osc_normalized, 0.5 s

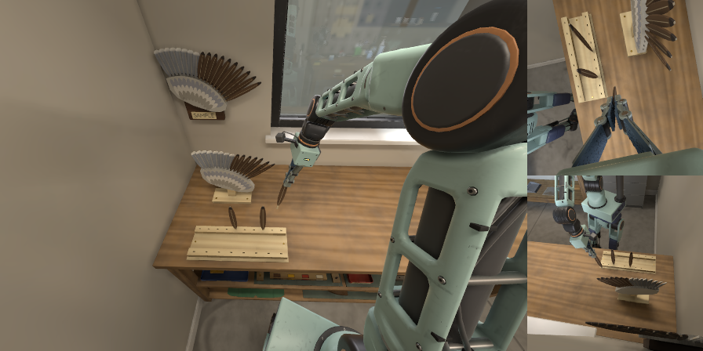R 439 266 260, -8 21 -97, 90 44 2, 2. Base. Head 24 45. Camera -6 168 737, 65 29 -71, 41 -91 0

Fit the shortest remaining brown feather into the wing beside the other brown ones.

[0.253, 0.034, -0.074, 0.487, 0.088, 0.190, 1.00, 0.000, 0.000, 0.000, 0.000, 0.000]
